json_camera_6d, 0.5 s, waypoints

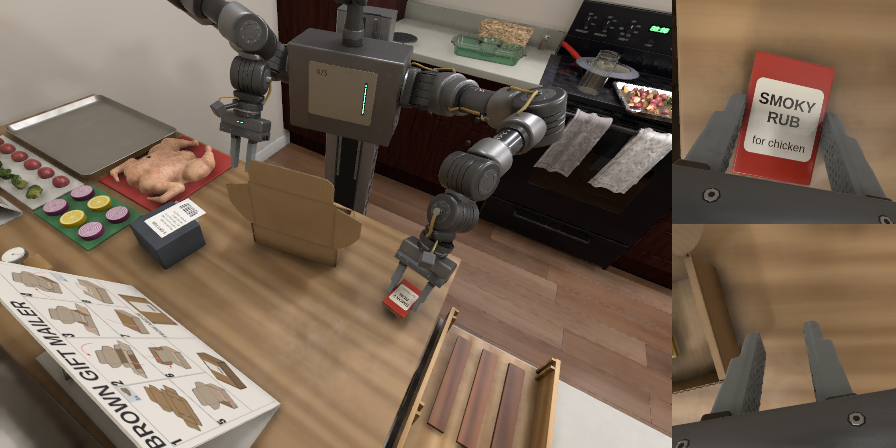R -236 -148 824, -21 90 39, -93 -31 21, 30. L 150 156 717, -36 84 40, -73 -52 45, 55. Base. Camera 642, 6 -70 -71
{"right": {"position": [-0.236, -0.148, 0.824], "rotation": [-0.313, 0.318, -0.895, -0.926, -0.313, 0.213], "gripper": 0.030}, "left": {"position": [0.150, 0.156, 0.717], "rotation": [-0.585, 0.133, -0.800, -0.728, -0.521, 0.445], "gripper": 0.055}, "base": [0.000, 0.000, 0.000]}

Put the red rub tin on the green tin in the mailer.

{"right": {"position": [-0.236, -0.148, 0.825], "rotation": [-0.314, 0.318, -0.895, -0.926, -0.313, 0.213], "gripper": 0.030}, "left": {"position": [0.151, 0.135, 0.697], "rotation": [-0.586, 0.133, -0.800, -0.727, -0.522, 0.446], "gripper": 0.045}, "base": [0.000, 0.000, 0.000]}
